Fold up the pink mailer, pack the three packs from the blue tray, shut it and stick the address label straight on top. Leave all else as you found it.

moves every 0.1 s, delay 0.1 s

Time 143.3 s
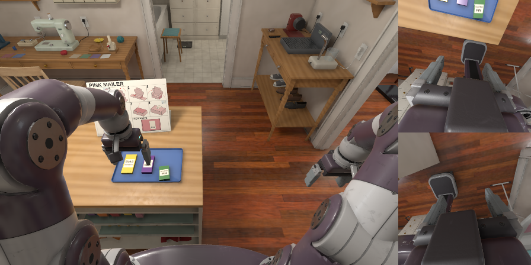C547 R602649329500600500600500500094e570544289 L445631338500600499600500500094e451537280 E500547

hold
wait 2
B500502500
B500505500
B501509500
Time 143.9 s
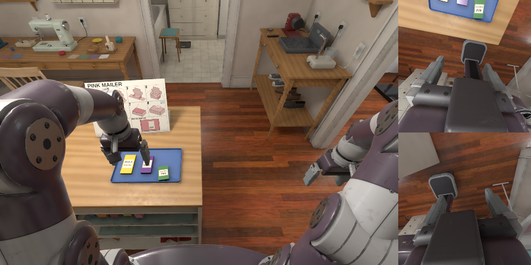C547 R601649330499600500600501500094e570544290 L444631338500600499600500500094e450537279 E500547

B501514500
B501518500
B502523500
B503527500
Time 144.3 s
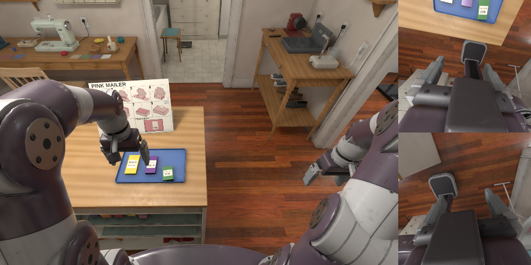C547 R601649330499600500600501500094e569544290 L444631338500600499600500500094e450537280 E500547

B502531501
B502535501
B503539500
B504543500
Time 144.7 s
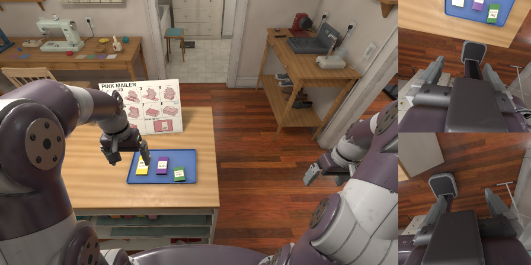C547 R601649330499600500600501500094e570544290 L444631338500600499600500500094e450537280 E500547

B504547501
B504550501
B504553500
B504556500
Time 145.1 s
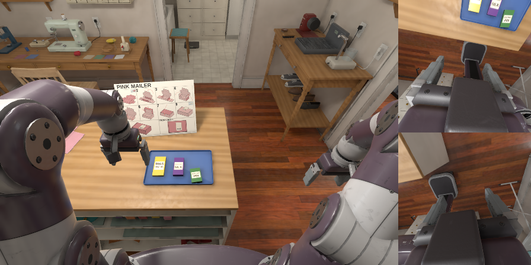C547 R601649330499600500600501500094e573544289 L444631338500600499600500500094e453537279 E500547

B505559501
B505563501
B505565501
B505567501
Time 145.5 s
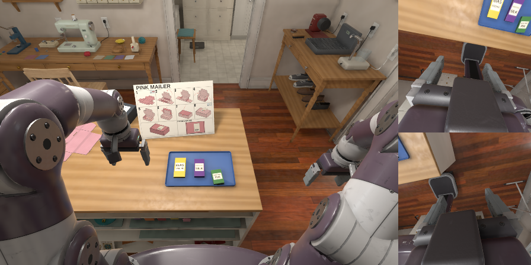C547 R601649330499600500600501500094e573544289 L444631338500600499600500500094e453537279 E500547

B505568501
B505570501
B506572501
B506573500
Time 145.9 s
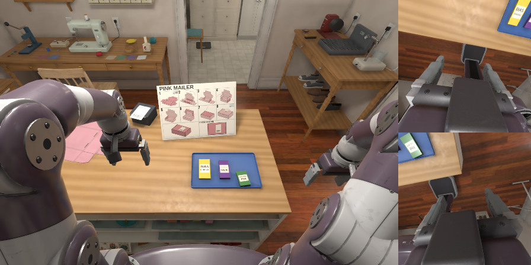C547 R601649330499600500600501500094e574544289 L444631338500600499600500500094e454537279 E500547

B506573500
B506574501
B506575501
B505575501
